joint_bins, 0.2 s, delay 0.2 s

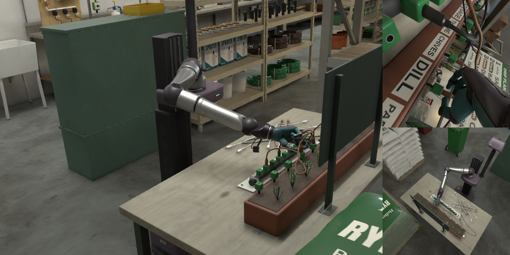R joints 61 94 71 81 -80 -9 -94, 762 -149 146, 92 -32 -22, 32 95 -2, 10, tips 17 29 106, 18 64 108, 7 44 68, -10 42 59, -22 41 54. Torso joints 736. Base. Camera 1397 -1479 845, -63 68 -38, 75 66 -6

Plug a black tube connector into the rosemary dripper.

132 122 121 139 152 121 108 25 128 128 128 128 128 128 128 128 128 128 128 129 128 128 129 129 128 128 128
